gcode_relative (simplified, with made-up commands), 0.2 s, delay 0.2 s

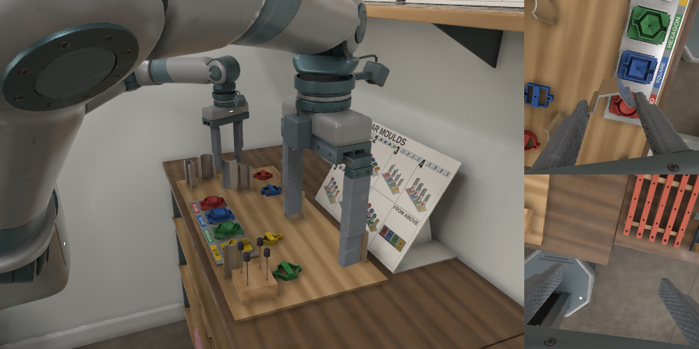R 454 -361 342, 0 0 -100, 0 -100 0, 128. L 571 308 177, 1 1 -100, -96 -28 -1, 61. Base. Camera 187 -776 638, 38 83 -41, 91 -42 -2

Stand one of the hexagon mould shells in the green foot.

T2 G91 G1 X-18.1 Y-38.6 Z-14.2 A0.0 B0.1 C-6.4 S52.0
